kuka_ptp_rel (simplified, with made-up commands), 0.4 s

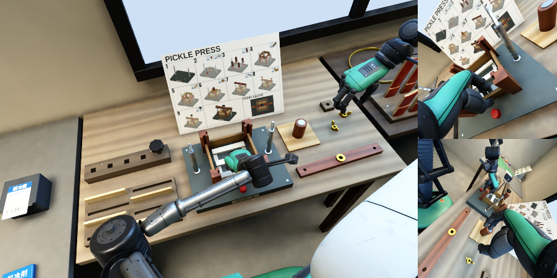R joints 106 61 -109 79 134 -76 -83, 494 -296 197, 0 0 -100, -4 100 0, 43, tips 15 18 125, 24 76 126, 6 76 126, -10 40 66, -22 39 60. L joints 62 36 -83 116 26 -88 81, 439 53 63, -2 5 -100, -100 -5 1, 7, tips 15 -34 124, 24 -56 126, 6 -57 126, -10 -43 56, -22 -42 51. Torso joints 306. Base. Camera 70 183 796, 59 -6 -81, -24 -97 -10

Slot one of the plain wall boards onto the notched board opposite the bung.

R: PTP_REL {A1 -0.01, A2 0.03, A3 -0.02, A4 0.10, A5 -0.03, A6 0.08, A7 0.04}
L: PTP_REL {A1 2.97, A2 2.61, A3 4.18, A4 5.57, A5 5.31, A6 -4.78, A7 -1.80}
L: GRIP(19.3)
L: SET_thumb({thumb_x 0.1, thumb_y 5.2, thumb_z 0.2})
L: SET_index({index_x 0.3, index_y -8.3, index_z 0.1})
L: SET_middle({middle_x 0.0, middle_y -7.2, middle_z 0.2})
L: SET_ring({ring_x 0.4, ring_y 0.0, ring_z 3.7})
L: SET_little({little_x -0.6, little_y 0.6, little_z 2.8})
